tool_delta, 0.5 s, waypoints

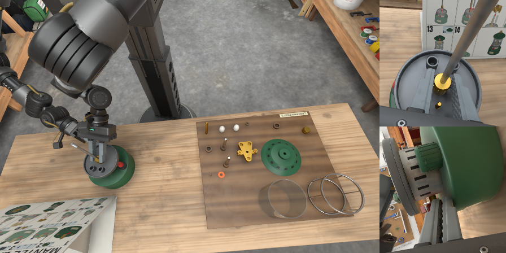R -395 650 249, 81 30 -50, -25 96 16, 3. L -353 586 183, -15 64 -75, -98 0 20, 23. Base. Camera 735, -6 89 45, 100 6 0

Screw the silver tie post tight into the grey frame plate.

R500503500499500500504 L499500501479500518477 B500500500
